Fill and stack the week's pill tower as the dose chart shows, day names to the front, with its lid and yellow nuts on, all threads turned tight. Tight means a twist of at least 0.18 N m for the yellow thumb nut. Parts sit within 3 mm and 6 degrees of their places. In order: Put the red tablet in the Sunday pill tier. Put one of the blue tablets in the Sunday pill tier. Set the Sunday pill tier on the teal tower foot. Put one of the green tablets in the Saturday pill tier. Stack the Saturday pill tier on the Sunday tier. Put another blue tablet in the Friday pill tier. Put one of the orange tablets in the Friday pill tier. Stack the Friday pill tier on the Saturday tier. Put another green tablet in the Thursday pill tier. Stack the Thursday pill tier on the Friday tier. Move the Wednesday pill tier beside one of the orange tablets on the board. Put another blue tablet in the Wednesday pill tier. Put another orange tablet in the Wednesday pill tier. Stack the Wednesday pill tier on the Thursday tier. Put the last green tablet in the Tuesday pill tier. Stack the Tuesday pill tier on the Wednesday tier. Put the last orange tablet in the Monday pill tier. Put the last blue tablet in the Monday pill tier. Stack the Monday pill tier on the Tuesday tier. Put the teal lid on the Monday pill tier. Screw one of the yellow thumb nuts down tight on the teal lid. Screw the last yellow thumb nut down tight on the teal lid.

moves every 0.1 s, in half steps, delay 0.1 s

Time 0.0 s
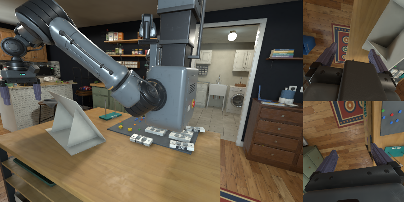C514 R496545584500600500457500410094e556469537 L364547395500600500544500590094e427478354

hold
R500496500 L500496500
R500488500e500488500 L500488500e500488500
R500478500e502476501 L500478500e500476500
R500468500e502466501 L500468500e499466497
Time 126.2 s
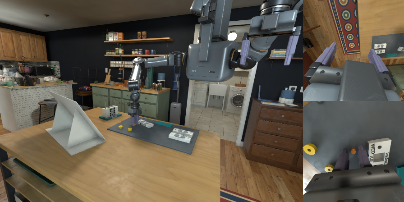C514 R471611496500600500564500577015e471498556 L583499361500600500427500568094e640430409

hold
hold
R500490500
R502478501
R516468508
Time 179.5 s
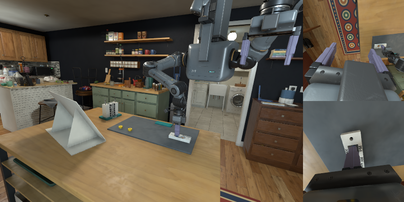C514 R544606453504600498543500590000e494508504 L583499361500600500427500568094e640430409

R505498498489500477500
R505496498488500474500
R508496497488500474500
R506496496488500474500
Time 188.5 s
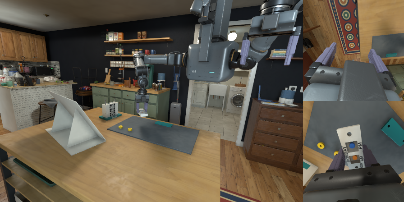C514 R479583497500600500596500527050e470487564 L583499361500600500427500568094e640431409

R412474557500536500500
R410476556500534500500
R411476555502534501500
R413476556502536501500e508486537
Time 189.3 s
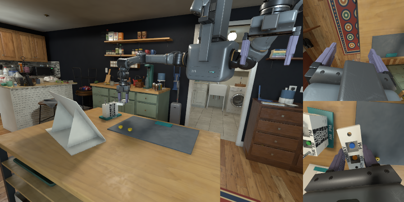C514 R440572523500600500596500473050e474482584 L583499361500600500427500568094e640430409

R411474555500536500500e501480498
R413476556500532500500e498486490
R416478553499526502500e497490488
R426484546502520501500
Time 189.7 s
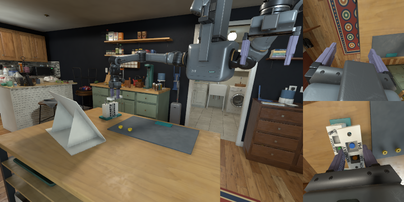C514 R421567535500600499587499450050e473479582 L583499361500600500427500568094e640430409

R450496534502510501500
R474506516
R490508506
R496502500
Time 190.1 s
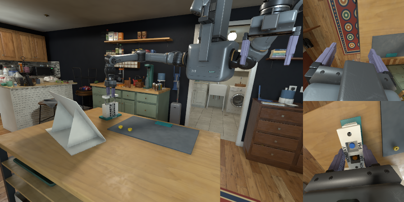C514 R413567540500600500584500446050e472479579 L583499361500600500427500568094e640430409

hold
hold
hold
R500504500500502500500
R500510500
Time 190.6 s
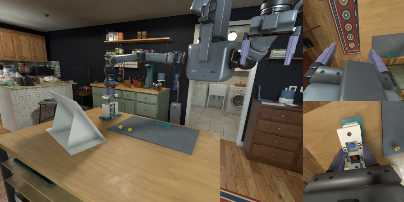C514 R413567540500600500584500446050e472480579 L583499361500600500427500568094e640430409

R501512498
R502510501
R502510501
R500510500
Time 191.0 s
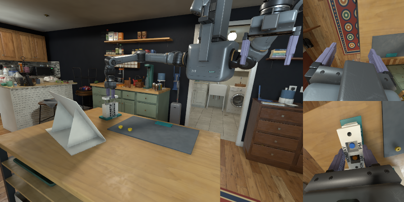C514 R414570540500600500584500446050e472481579 L583499361500600500427500568094e640430409

R498510499
R498510499
R500512500
R500512500
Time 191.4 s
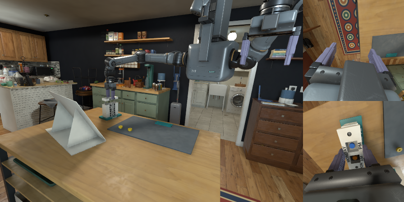C514 R413573540500600500584500446050e472482578 L583499361500600500427500568094e640430409

R500510500
R500508500
hold
hold
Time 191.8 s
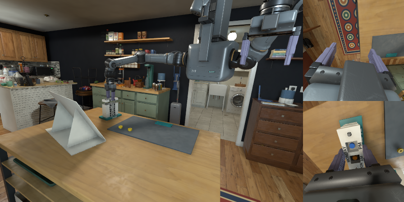C514 R413574540500600500584500446050e472482578 L583499361500600500427500568094e640430409

R500500500
R500506500
R500514500
R500520500
R500522500
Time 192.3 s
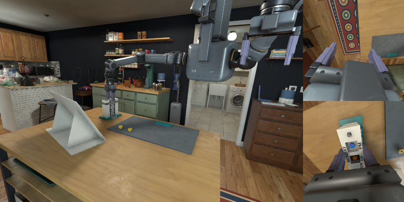C514 R413577540500600500584500446050e472484577 L583499361500600500427500568094e640430409

R498518499
R500512500
hold
R500502500
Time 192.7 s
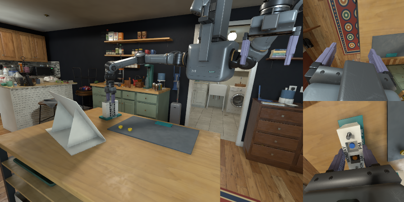C514 R413580540500600500584500446050e472485577 L583499361500600500427500568094e640430409

hold
hold
R500502500500500500512
hold
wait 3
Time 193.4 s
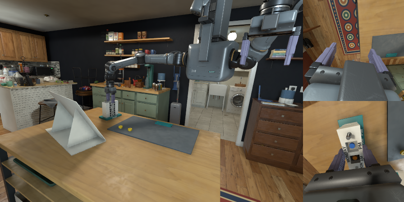C514 R413580540500600500584500446054e472485576 L583499361500600500427500568094e640430409

R500500500
hold
hold
R500486500
R504472500
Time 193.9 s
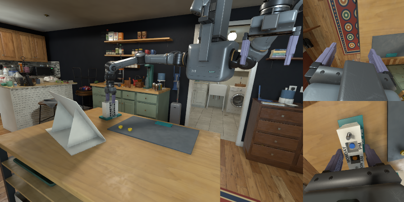C514 R413579540500600500584500446062e472484577 L583499361500600500427500568094e640430409

R521460494
R544460488500498500500
R570482480500488500500e515486543
R590510475501476498500
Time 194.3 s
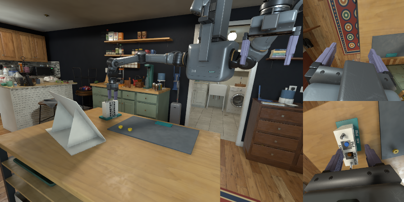C514 R422572537499600500586500449062e474481585 L583499361500600500427500568094e640430409

R600526473501466498500
R598530472500458500500
R596530471500452500500
R598528472501450498500
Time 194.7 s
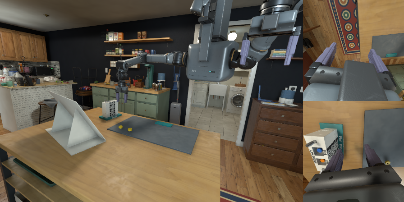C514 R444578530499600500598501478062e476483591 L583499361500600500427500568094e640430409

R598528472499450497500
R596528471498452499500
R598530472500452500500e492502485
R598530472500450500500e489502472
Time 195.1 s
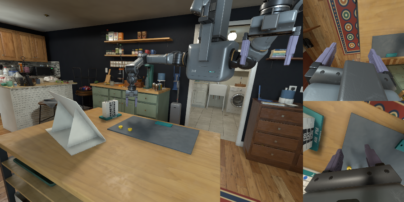C514 R466585524499600500599501516062e476485590 L583499361500600500427500568094e640430409

R596528471500450500500e487504467
R597528474501452498500e485506457
R596528471499452497500
R596530471500450500500
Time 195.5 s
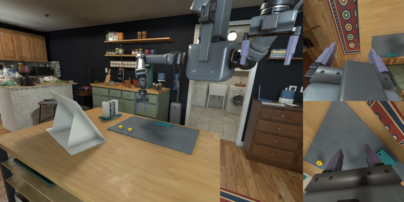C514 R487591518500600500586500552062e473486580 L583499361500600500427500568094e640430409

R598530472500450500500
R598528472500452500500
R595528473500454500500e494524408
R595528473499456497500e503526402
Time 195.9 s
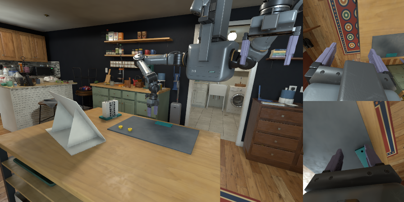C514 R509598511499600500560500580062e470491561 L583499361500600500427500568094e640430409

R588528474499466497500
R578530478500476500500
R552528485500486500500
R525522494
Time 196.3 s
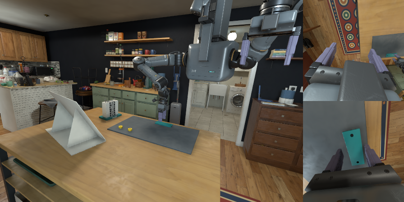C514 R526604506500600500543500590062e472499543 L583499361500600500427500568094e640430409

R507512499
hold
R498500499
hold
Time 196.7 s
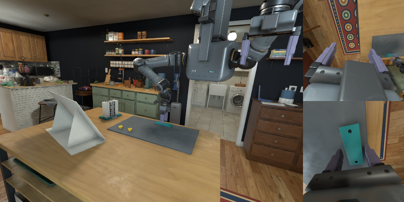C514 R527606506500600500543500590062e473500542 L583499361500600500427500568094e640430409

hold
hold
R500504500
R500510500
R500518500
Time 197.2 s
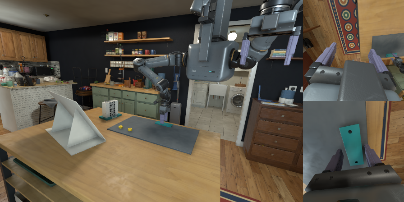C514 R526607506500600500543500590062e473501543 L583499361500600500427500568094e640430409

R499522502
R500518500
R498510499
R500504500
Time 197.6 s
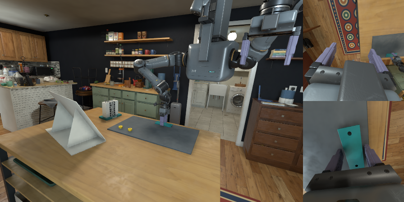C514 R526611506500600500543500590062e473503543 L583499361500600500427500568094e640430409

hold
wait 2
R500500500500500500478
hold
hold
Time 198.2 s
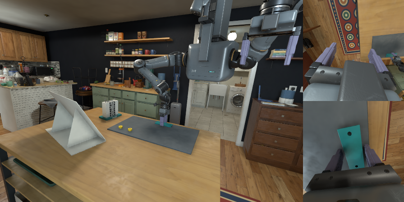C514 R526611506500600500543500590059e473503543 L583499361500600500427500568094e640430409

hold
hold
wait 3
R500488500
R496474500
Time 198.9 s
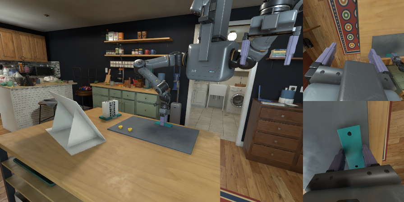C514 R526611506500600500543500590049e473503543 L583499361500600500427500568094e640430409

R473460505500498500500e489462522
R448452515500494500500
R425454521500486500500
R410462525500476500500
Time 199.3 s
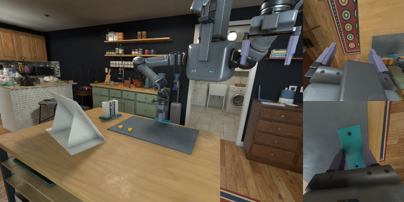C514 R518601508500600500540500592049e470493554 L583499361500600500427500568094e640430409

R403466526500468500500
R405468527502462501500
R405470525502460501500e508484584
R403470526500460500500
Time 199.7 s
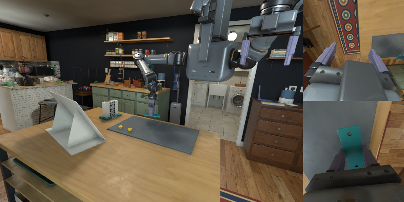C514 R497594514500600500515500599049e471487574 L583499361500600500427500568094e640430409

R404470529500460500500
R404468524499458502500
R404468524501458503500
R403468526502460501500
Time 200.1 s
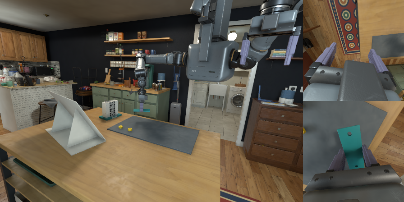C514 R476587520500600500484500599049e475484587 L583499361500600500427500568094e640430409

R403468526500460500500
R403468526499458502500
R405468527501458503500e504484506
R403468526502458501500e498482495
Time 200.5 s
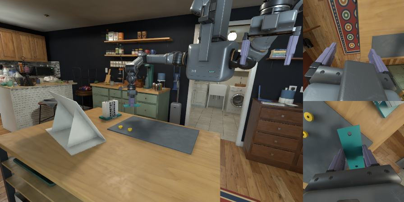C514 R455580527500600500455500589049e476482591 L583499361500600500427500568094e640430409

R403468526500458500500e496484489
R405468525500460500500
R404468524502460501500
R405470527502462501500
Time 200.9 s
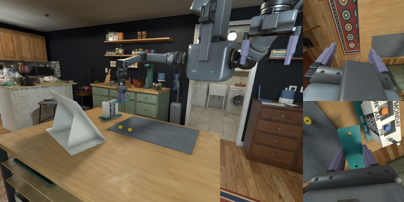C514 R433573533501600500430501571049e475478586 L583499361500600500427500568094e640430409

R410472525499470502500
R421478521499478502500
R446492514502488501500
R471504508502496501500
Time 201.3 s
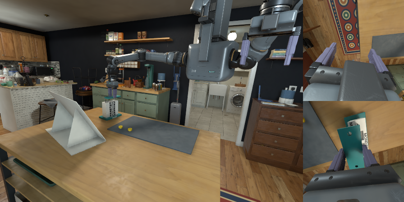C514 R415567538500600499416500555049e472477577 L583499361500600500427500568094e640430409

R489508504
hold
hold
hold
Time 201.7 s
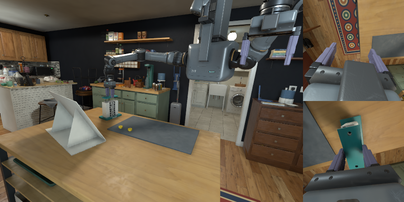C514 R413568539500600500416500554049e472477576 L583499361500600500427500568094e640430409

hold
R498504499
R498508499
R500510500500498500500
R500512500
